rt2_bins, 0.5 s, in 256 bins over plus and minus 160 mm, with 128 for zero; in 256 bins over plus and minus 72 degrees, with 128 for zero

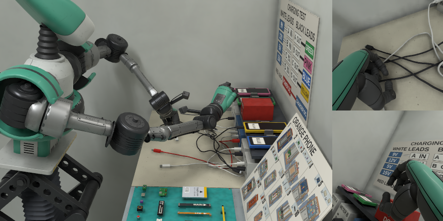R 616 300 187, 39 83 -40, 27 31 91, 7, tips 17 31 106, 18 63 107, 6 43 74, -10 40 66, -21 39 60. L 430 406 0, 37 4 -93, 10 -99 0, 4, tips 18 -33 106, 18 -61 108, 7 -44 74, -10 -40 66, -22 -39 60. Base. Camera 503 -1185 714, -8 93 -36, 100 8 -2

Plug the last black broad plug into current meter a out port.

0 128 128 128 128 128 128 238 128 128 128 128 128 128 128 128 128 128 128 128 128 128 128 158 130 159 130 128 122 244 128 128 128 128 128 128 128 128 128 128 128 128 128 128 128 128 128 128
